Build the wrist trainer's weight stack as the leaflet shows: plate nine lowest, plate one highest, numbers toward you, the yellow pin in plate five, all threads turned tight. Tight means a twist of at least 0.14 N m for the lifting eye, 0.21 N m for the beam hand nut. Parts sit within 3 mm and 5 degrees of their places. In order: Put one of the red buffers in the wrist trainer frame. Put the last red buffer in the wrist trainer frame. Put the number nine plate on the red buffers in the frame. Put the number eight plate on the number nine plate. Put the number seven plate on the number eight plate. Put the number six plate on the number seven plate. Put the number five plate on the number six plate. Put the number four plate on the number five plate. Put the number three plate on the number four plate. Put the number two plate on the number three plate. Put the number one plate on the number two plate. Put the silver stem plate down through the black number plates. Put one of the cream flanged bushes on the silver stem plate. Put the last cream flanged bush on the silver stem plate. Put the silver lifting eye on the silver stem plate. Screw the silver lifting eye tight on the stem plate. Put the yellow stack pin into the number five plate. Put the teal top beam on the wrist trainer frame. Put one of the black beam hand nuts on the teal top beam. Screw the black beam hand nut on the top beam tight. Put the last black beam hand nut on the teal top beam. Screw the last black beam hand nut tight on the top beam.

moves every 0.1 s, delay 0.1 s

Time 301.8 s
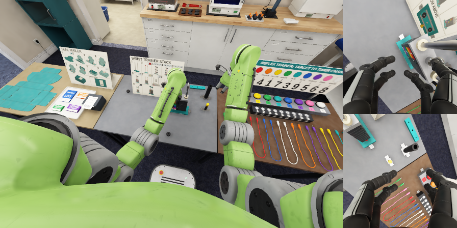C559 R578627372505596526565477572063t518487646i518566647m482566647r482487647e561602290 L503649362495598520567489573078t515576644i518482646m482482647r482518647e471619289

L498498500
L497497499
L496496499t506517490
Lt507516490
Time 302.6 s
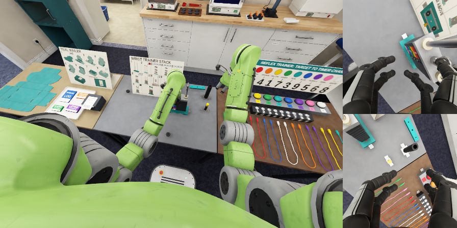C559 R577627372505596526565477572063t518487646i518566647m482566647r482487647e560602289 L501650359493598518568492573087t518586640i518482646m482482647r482518647e470619287

Lt504506497
Lt502502500
Lt501500501
Lt501501500
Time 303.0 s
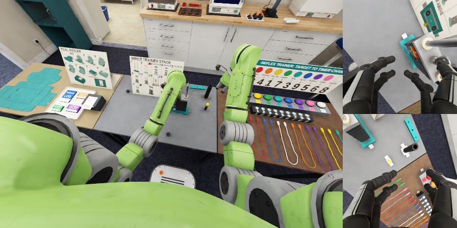C559 R577627372505596526565477572063t518487646i518566647m482566647r482487647e560602289 L501650359493598518568492573086t519584641i518482646m482482647r482518647e470619287

Lt502505498
Lt503509495
Lt505514491
Lt506520486
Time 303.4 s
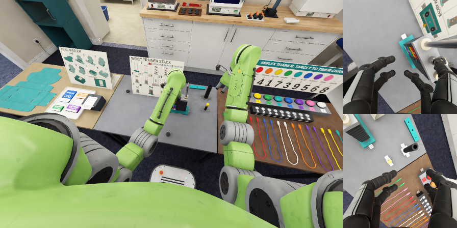C559 R577627372505596526565477572063t518487646i518566647m482566647r482487647e560602288 L501649359494598518567491573084t517583643i518482646m482482647r482518647e470619287

Lt507522483
Lt508521483
Lt509520483
Lt508517486
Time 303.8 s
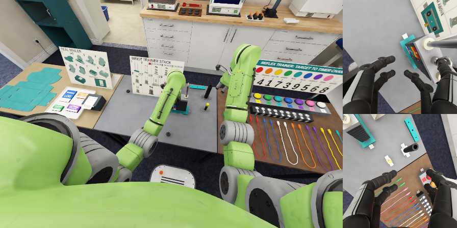C559 R577627372505596526565477572063t518487646i518566647m482566647r482487647e560602289 L501650359493598517568492573090t518588639i518482646m482482647r482518647e470619287

L499494505
L497494502t506516487
L495494499t505516487
L493494496t503515488
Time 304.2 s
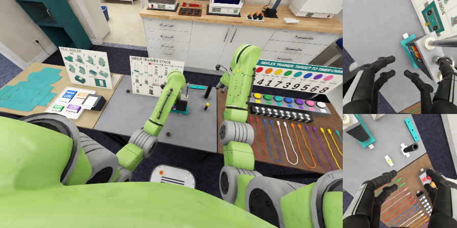C559 R577627372505596526565477572063t518487646i518566647m482566647r482487647e560602289 L501650358493598517568492573092t520590638i518482646m482482647r482518647e470619286

L492493494t502511492
L492493492t501504497
L493494492t500498502
L495496495t499494505
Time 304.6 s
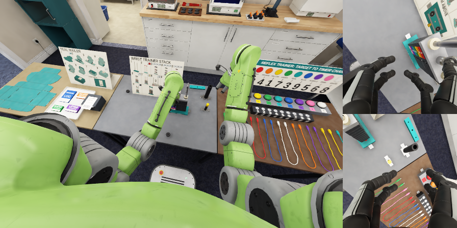C559 R577627371505596526565477572063t518487646i518566647m482566647r482487647e560602288 L498649355493598518567491574098t520597634i518482646m482482647r482518647e468619283

Lt498494505
Lt499494504
Lt500495503
Lt500495503
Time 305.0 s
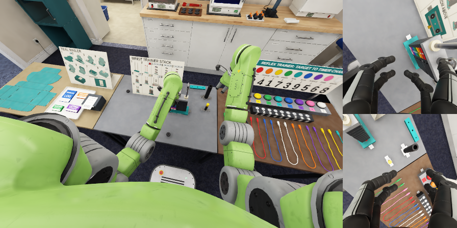C559 R577627372505596526565477572063t518487646i518566647m482566647r482487647e560602288 L498649355494598519565490575091t518589639i518482646m482482647r482518647e467620281

Lt500492504
L499499498t500484505
Lt500486504
Lt500492502
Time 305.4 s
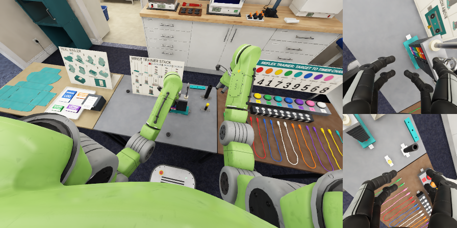C559 R577627372505596526565477572063t518487646i518566647m482566647r482487647e560602288 L498649355494598519565489575077t518575645i518482646m482482647r482518647e467620281

hold
hold
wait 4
L498499503500505500500
L497499508500511499500
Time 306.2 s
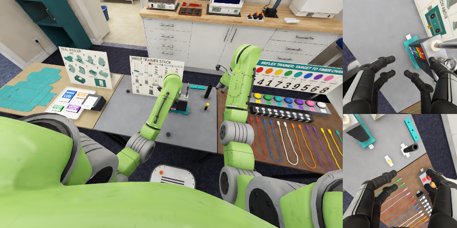C559 R577627372505596526565477572063t518487646i518566647m482566647r482487647e560602288 L498649355494598519566489575072t518571646i518482646m482482647r482518647e467620282

L495499512501517499500
L494498515502521499500
L493498516502522499500
L493497516501521498500
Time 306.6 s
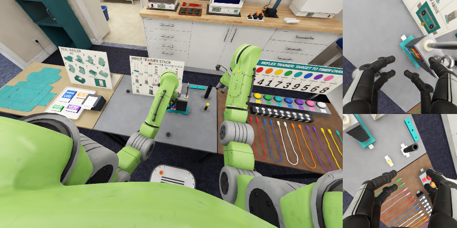C559 R577627372505596526565477572063t518487646i518566647m482566647r482487647e560602288 L496649359499598521580488559072t518571646i518482646m482482647r482518647e466622284

L495498512501517499500
L496498508501512499500
L498499503501507499500
hold
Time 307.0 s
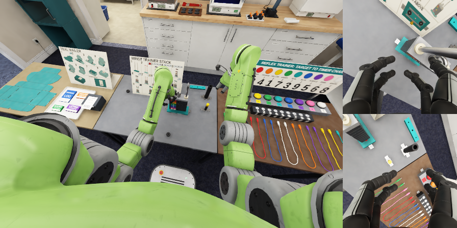C559 R577627372505596526565477572063t518487646i518566647m482566647r482487647e560602288 L495648365507598521592486536072t518571646i518482646m482482647r482518647e465622288

hold
L500500500
L501500502
L502499503
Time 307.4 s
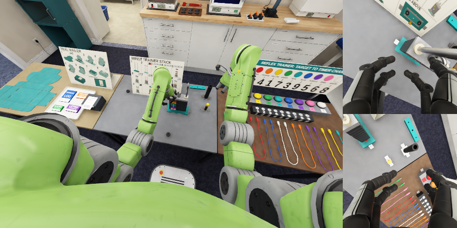C559 R577627372505596526565477572063t518487646i518566647m482566647r482487647e560602288 L495648365507597521593486535072t518571646i518482646m482482647r482518647e465623288

L502499504
L501499505
L501499505500500500500
L502499505t500505499
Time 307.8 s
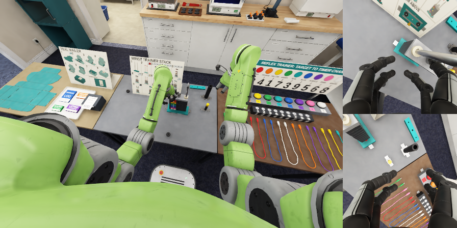C559 R577627372505596526565477572063t518487646i518566647m482566647r482487647e560602288 L495649367507597521592486535072t518570647i518482646m482482647r482518647e466622290

L503499504t501509497
L504499504t501510497
L505499504t502512495
L505499503t502513495
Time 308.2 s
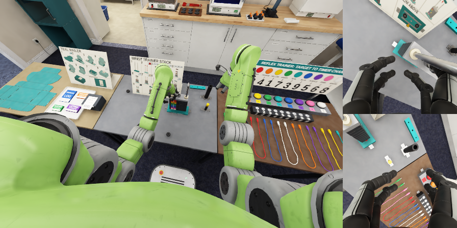C559 R577627372505596526565477572063t518487646i518566647m482566647r482487647e561602288 L496649370507598521593486535074t519572646i518482646m482482647r482518647e467621292

L505499502t500510495
L505499501t498503499
Lt498492503
Lt499488505
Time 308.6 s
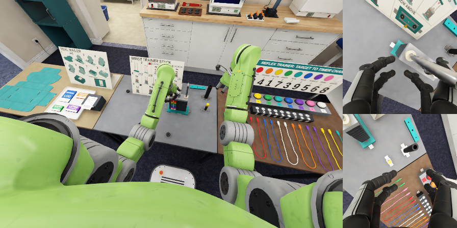C559 R577627371505596526565477572063t518487646i518566647m482566647r482487647e560602288 L498648371507598521592486535086t519585641i518482646m482482647r482518647e468621293

Lt500488504
Lt500487504
L501500498499499501500t499487504
L506499497499497501500t498493503
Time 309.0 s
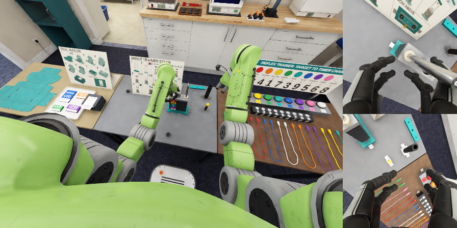C559 R577627371505596526565477572063t518487646i518566647m482566647r482487647e560602288 L499648371507597521592486536073t519572646i518482646m482482647r482518647e468621293

L514496495498492501500t499502500
L520496491496487501500t500509497
L522496487494484502500t500520492
L520498483494483501500t500524489
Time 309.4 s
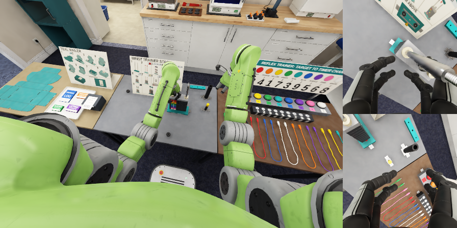C559 R577627371505596526565477572063t518487646i518566647m482566647r482487647e561602288 L503648369503598518588489546067t518565648i518482646m482482647r482518647e471618294

L515500481494482501500t500518491
L511502482494482501500t500496502
L506502486495486500500t500486507
L501504491t500484507
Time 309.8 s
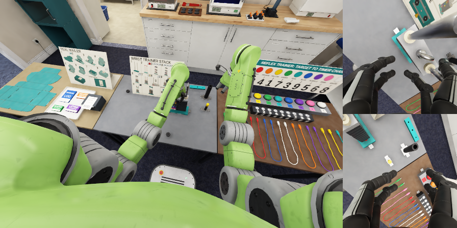C559 R577627372505596526565477572063t518487646i518566647m482566647r482487647e560602288 L510648362497600509572496569085t518583641i518482646m482482647r482518647e475612293

L498503495
hold
hold
hold
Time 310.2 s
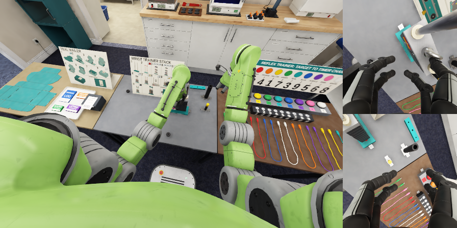C559 R577627372505596526565477572063t518487646i518566647m482566647r482487647e560602288 L510649360497600507570496572073t518571646i518482646m482482647r482518647e474613292

L499499498
L498500496
L496500494
L495499494
L495499494
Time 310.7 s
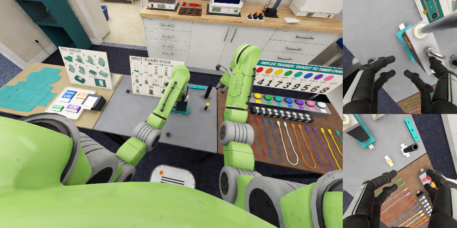C559 R577627372505596526565477572063t518487646i518566647m482566647r482487647e560602288 L509650358497600508570496572073t518571646i518482646m482482647r482518647e474613291

L495500495
L494499496
L494499497
L494500497t500503500
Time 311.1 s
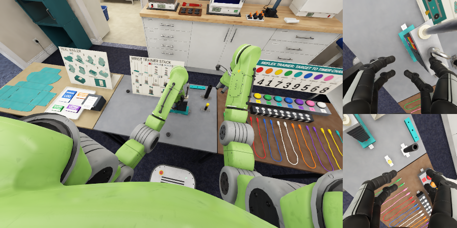C559 R577627372505596526565477572063t518487646i518566647m482566647r482487647e560602288 L507649357497600508570496572073t518571646i518482646m482482647r482518647e472614290

L493500498t501505499
L493499499t501504499
L492499500t502505499
L492499501t503503499
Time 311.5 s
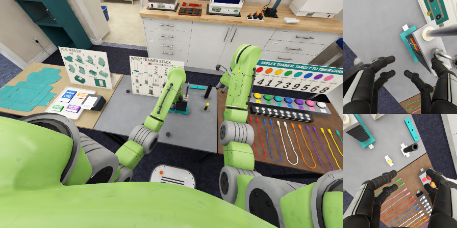C559 R577627372505596526565477572063t518487646i518566647m482566647r482487647e560602288 L505650357498600507570497571078t517576645i518482646m482482647r482518647e471614289

L492499502t505500500
L499499499500499500500t506496500
Lt507492501
Lt506489501
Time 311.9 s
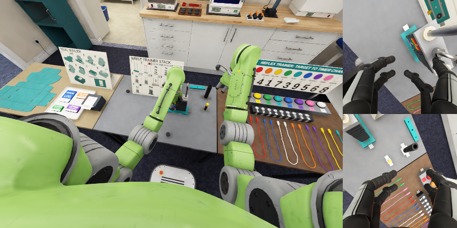C559 R577627372505596526565477572063t518487646i518566647m482566647r482487647e560602288 L505650356498600507572497570079t520577644i518482646m482482647r482518647e470614289

Lt503488502
Lt502489503
Lt498497503
Lt496503501
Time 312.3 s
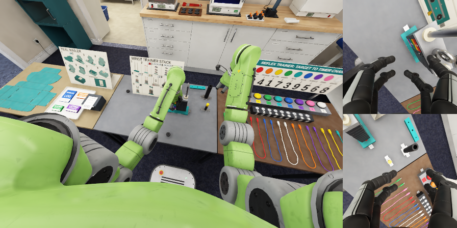C559 R577627372505596526565477572063t518487646i518566647m482566647r482487647e560602288 L504650356498600507571497571067t523565647i518482646m482482647r482518647e471614288

L499499498500498500500t496505499
L497498499501497500500
L496498500501496500500
L495499501t500501500e499496501
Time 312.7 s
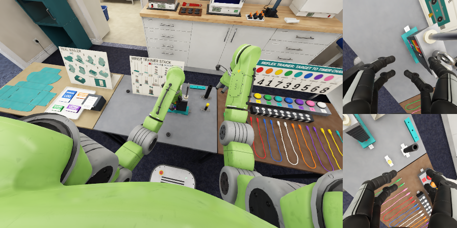C559 R577627372505596526565477572063t518487646i518566647m482566647r482487647e560602288 L503649356497600508568496573072t518570646i518482646m482482647r482518647e470614288

Re500499501 L494499502e499495502
L494499503e499497503
L495500503e500500504
Le500500504
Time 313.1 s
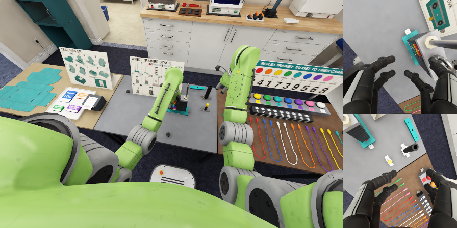C559 R577628372505596526565477572063t518487646i518566647m482566647r482487647e560603288 L501650358497600507567496574073t518571646i518482646m482482647r482518647e470614288

L499499500
hold
hold
L500499500500502500500
L500500502500503500500
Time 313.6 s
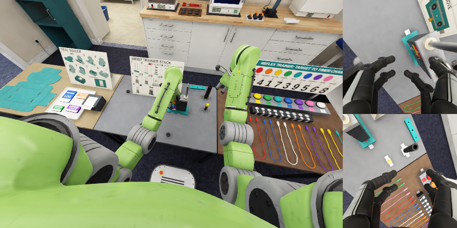C559 R577628372505596526565477572063t518487646i518566647m482566647r482487647e560603288 L501650358497600508567496574073t518571646i518482646m482482647r482518647e470614289

L499500503
L499499503t500504499
L499499501t500509497
Lt500512496
